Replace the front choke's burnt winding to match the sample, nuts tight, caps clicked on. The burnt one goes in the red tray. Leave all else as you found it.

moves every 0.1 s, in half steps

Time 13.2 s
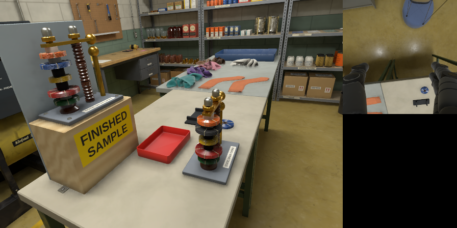C524 R658529444500600500437499422152t500408677i515590678m485590678e766420455

R500498496
B502502502
B507506508
R498496496 B514513515
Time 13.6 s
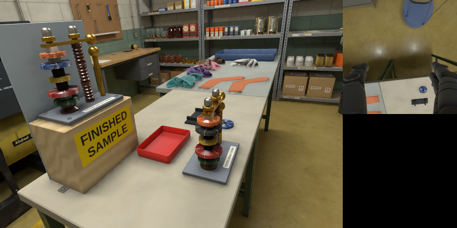C524 R654529442499600499438499421152t500408677i515590678m485590678e762420455

R494498496 B520520523
B526526530
B532531537
B538537542
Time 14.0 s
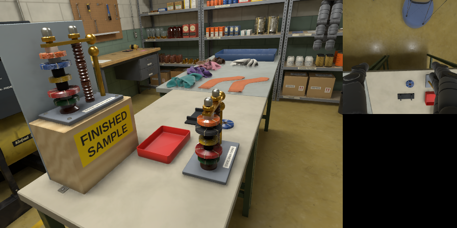C524 R621529431500600499446499416152t500408677i515590678m485590678e731420454

B542541547
B545545552
B546547554
B548549556
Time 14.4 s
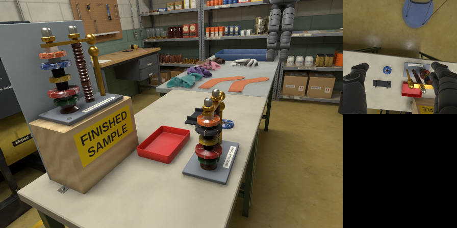C524 R572529407500600499460499408152t500408677i515590678m485590678e680420448

B549550557
B548549556
B547548556
B545544552
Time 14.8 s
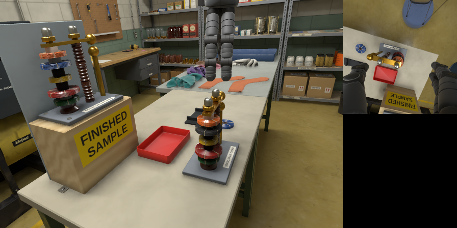C524 R525529372500600499476500403152t500408677i515590678m485590678e624420431

B542542548
B537537543
B532532537
B527526531
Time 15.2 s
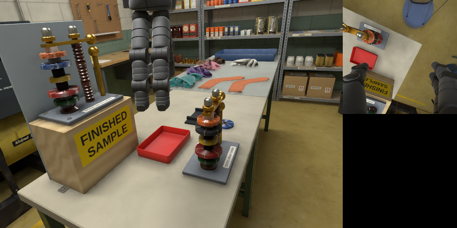C524 R495529343500600500488500401152t500408677i515590678m485590678e584420412

B521520524
B514514516
B508508508
hold
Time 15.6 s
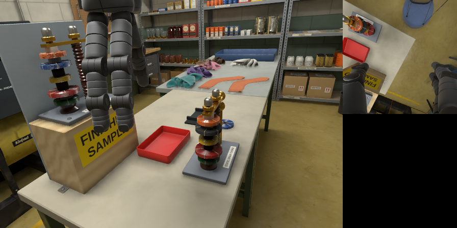C524 R485529332500600500493500400152t500408677i515590678m485590678e568420403

hold
hold
hold
R500496494t500501500i500499500m500499500
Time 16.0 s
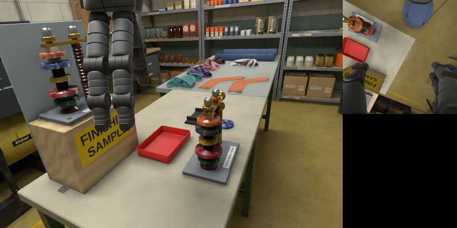C524 R485529332500600499492499400152t500408677i515590678m485590678e567420402

R504488502502498500500t500509500i500491500m500491500
R513480511502494500500t500512500i500488500m500488500
R526476530500484500500t500511499i500489499m500489499
R539480550500472500500t500508499i500490499m500490499e558492526
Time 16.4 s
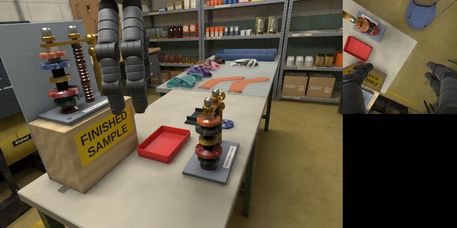C524 R489526337500600500501500400133t500421677i515577678m485577678e572419404

R548486565500466500500t500507500i500489500m500489500e572484525
R550490567502464500500t500506500i500488500m500488500
R553496571502462500500t500506500i500488500m500488500
R553502573502462498500t500507500i500488500m500488500
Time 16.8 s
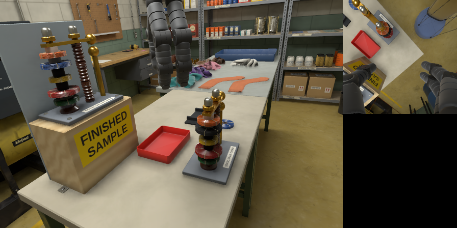C524 R500525353500600500529500404111t500429677i515563678m485563678e589418412

R555506577502460498500t500508500i500488500m500488500
R557508577502460500500t500508500i500488500m500488500e570544554
R559508576502460500500t500509500i500488500m500488500e568550554
R557512575502460498500t500509500i500488500m500488500e565550548
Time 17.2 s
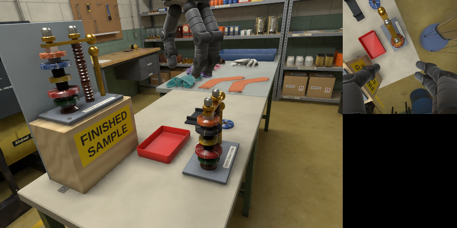C524 R512527370499600499557500418086t500439677i515548678m485548678e605426423

R557514575502460498500t500510500i500488500m500488500e565554546
R555518575502460498500t500510500i500488500m500488500
R555520575502460498500t500510500i500488500m500488500e564548534
R553524571504462498500t500512500i500488500m500488500e568532524
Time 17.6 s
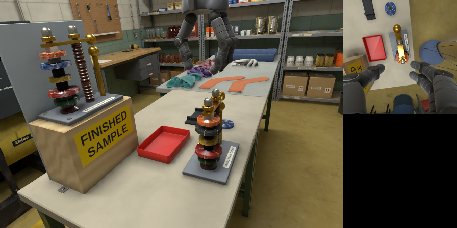C524 R523532387500600499579499439060t500452677i515534678m485534678e620438433

R548526565504466500500t500512500i500495500m500495500e565512510
R544530555504470498500t500512500i500496500m500496500e558496500
R533528540504478498500t500512500i500498500m500498500e540488493
R517524521502488500500t500504499i500495499m500495499e522492495
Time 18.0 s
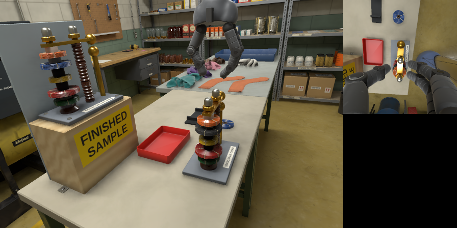C524 R531539398500600500590500456039t500466677i515528678m485528678e632439433

R506514508t500501500i500499500m500499500e510496499
Rt500504499i500498499m500498499e502502502
Rt500516496i500491497m500491497
Rt500504500i500501500m500501500
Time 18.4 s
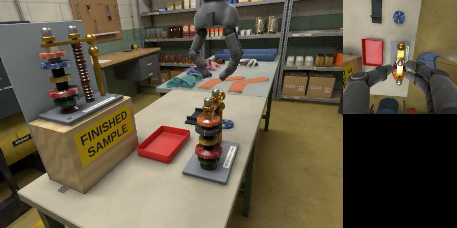C524 R531540399500600500590500456025t500475674i515522676m485522676e633437433

Rt500504499i500497500m500497500
Rt500495502i500505502m500505502
R502496496
R502494494
R502492494
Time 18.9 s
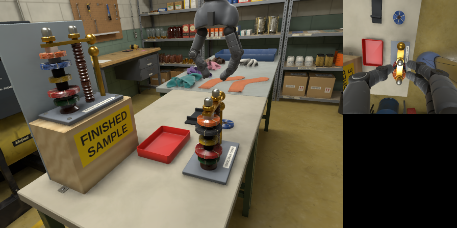C524 R531540399500600500590500456032t500472676i515526678m485526678e633437433

hold
Ri500501500
hold
hold
R500504498e498502500
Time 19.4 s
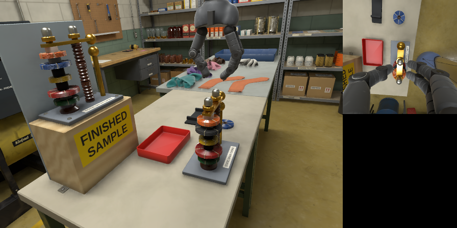C524 R531540399500600500590500456033t500471676i515527678m485527678e633437433

R500512498e498494496
R500524498e498488494
R500540498e494486492
R502542500e493482488
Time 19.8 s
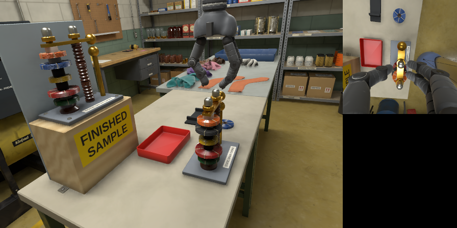C524 R530547399500600500590500456033t500471676i515528678m485527678e632433430

R504536500e494490492
R504524498e498508504
R502514498
R502506498
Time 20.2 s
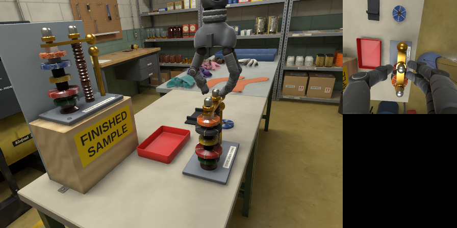C524 R531552399500600500590500456033t500471676i515528678m485527678e630432429

hold
hold
Rt500501500i500499500m500499500
Rt500504500i500495500m500495500
hold
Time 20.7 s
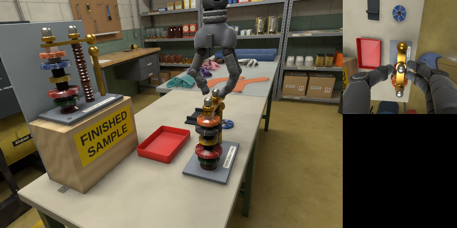C524 R531552399500600500590500456029t500474676i515525678m485524678e630432430

Rt500504500i500495500m500495500
Rt500504500i500495500m500495500
Rt500504500i500495500m500495500
Rt500504500i500495500m500495500
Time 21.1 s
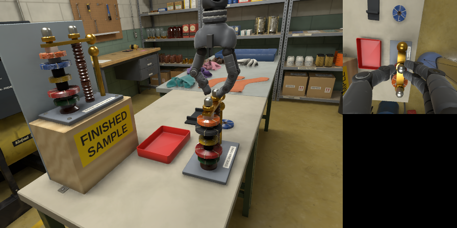C524 R531552399500600500590500456018t500478676i515519678m485519678e630432430

Rt500504500i500495500m500495500
Rt500504500i500495500m500499500
Rt500504501i500495500m500501500
Rt500504501i500500499
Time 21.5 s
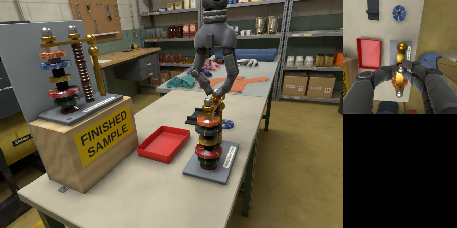C524 R531552399500600500590500456012t500482677i515516679m485518678e630432430

Rt500507497i500494497m500491497
Rt500517491i500485493m500482493
Rt500520489i500481493m500479492
Ri500483494m500482493
Rt500520490m500482493
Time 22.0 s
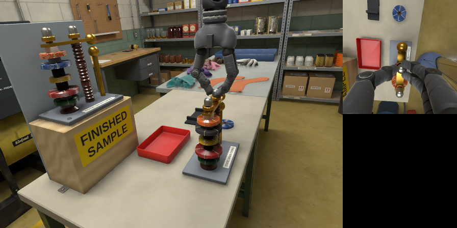C524 R531552399500600500590500456006t500485676i515512677m485515678e630432430

Rt500521490i500485494
Rt500522489m500481492
Ri500484493
Rt500523488m500480492
R502494496i500483493
Rt500524487i500483492m500479491
R502492498t500525486i500482492m500478490
R502490498t500528484i500480490m500476489
Rt500529484
R502490496i500479490m500475488
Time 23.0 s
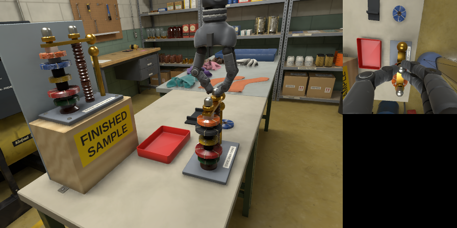C524 R531551399500600500590500456005t500485675i515511677m485515678e631432429

R502494496
hold
R502496498
hold
hold
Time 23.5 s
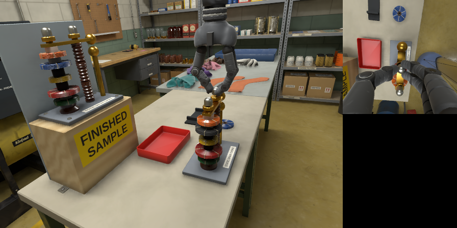C524 R531551399500600500590500456005t500485675i515511677m485515678e631431429

R502486498
R502472498
R501460508
R497456522e510462475
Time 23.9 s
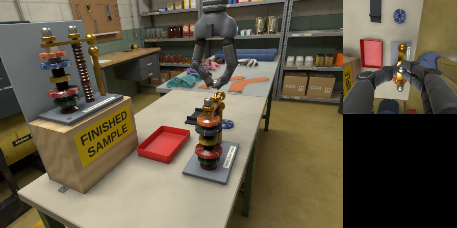C524 R531545401500600500590500456005t500485675i515511677m485515678e632429428

R491474551e502456472
R487500577i500480491m500474488e495484490
R486530591
R486552591
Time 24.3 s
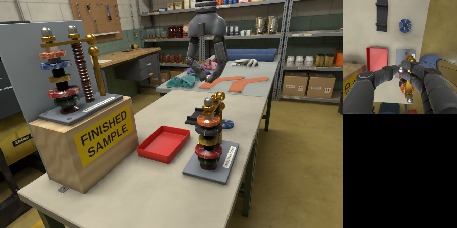C524 R527548418500600499590499456005t500485675i515511677m485515678e632425425

R487566581
R490574567
R493582555
R493588547
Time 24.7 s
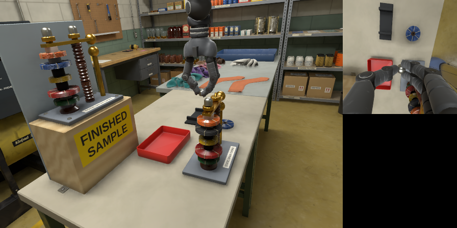C524 R525563431501600499590499456005t500485675i515511677m485515678e627434431

R494594538
R498600530
R499602522
R499602516
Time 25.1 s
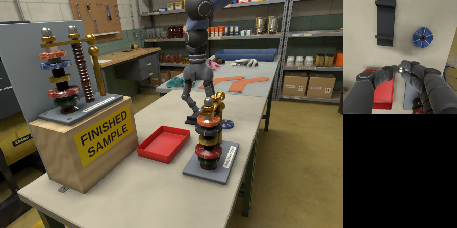C524 R523584439501600499590499456005t500485675i515511677m485515678e621446437

R501594508
R502578500
R504554498
R502532496
